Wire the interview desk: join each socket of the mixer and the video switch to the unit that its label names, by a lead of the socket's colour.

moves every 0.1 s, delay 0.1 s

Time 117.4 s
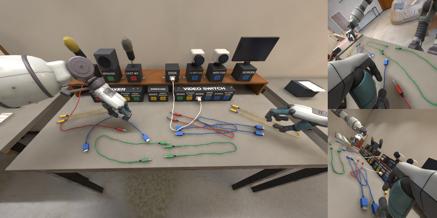C545 R627603329460587530431450552009t524537633i526580636m509554593e673540196 L447604337501600501407501536012t524465633i526419635m509446593e345538271 E500545

L497502499499532501500e519499528
L496504499499532501500
L496501499500532501500
L495502499500532502500e519499524
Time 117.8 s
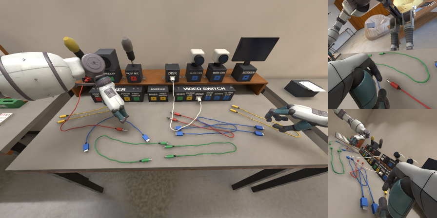C545 R627603329460587530431450552009t524537633i526580636m509554593e673540196 L446605337501600500431501572012t524465633i526419635m509446593e352538281 E500545

L496502499500532502500e519497523
L496502499500533502500e519498522
L496503499500533501500e518499520
L495503499500532502500e515498517
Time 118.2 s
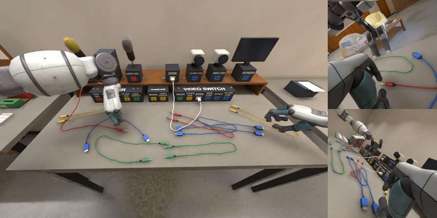C545 R627604329460587530431450552009t524537633i526580636m509554593e673540196 L444606336501600500469501595012t524465633i526419635m509446593e358539289 E500545

L495504499500531502500e514498515
L496510499501525502500e512502512
L498517500501516501500e509505508
L498520500500507501500
